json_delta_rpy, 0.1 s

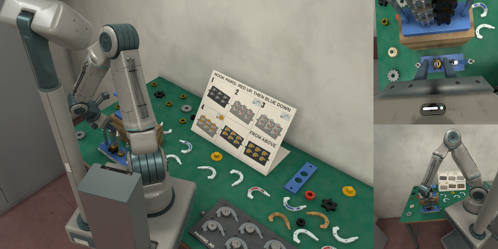R 349 295 972, 45 -20 -87, -42 -91 0, 36. Base. Camera -633 -353 1971, 72 23 -66, 30 -95 -1

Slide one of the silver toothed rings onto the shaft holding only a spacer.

{"arm": {"position": {"x": 6.9, "y": -3.7, "z": 24.9}, "rotation": {"roll": 0.1, "pitch": 0.2, "yaw": -1.0}}}
